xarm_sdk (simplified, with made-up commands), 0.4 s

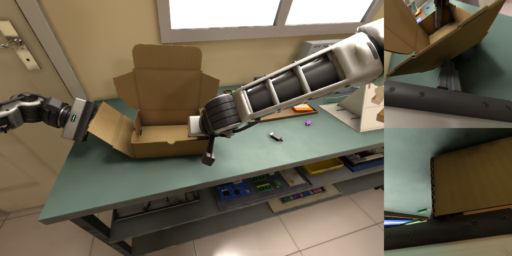R 481 11 804, 59 19 -79, -23 97 6, 9. L 434 262 835, 16 -90 -42, -75 17 -64, 0. Base. Head 6 41. Camera 123 9 1135, 75 8 -66, 10 -99 0
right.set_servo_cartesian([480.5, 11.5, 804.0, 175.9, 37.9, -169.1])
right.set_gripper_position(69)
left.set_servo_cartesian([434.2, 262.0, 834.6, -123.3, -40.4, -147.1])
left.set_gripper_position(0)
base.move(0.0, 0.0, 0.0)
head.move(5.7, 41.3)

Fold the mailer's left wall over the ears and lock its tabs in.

right.set_servo_cartesian([481.4, 11.4, 801.7, 179.9, 38.2, -167.8])
right.set_gripper_position(0)
left.set_servo_cartesian([436.9, 245.0, 841.1, -120.0, -18.4, -159.1])
head.move(5.6, 41.2)
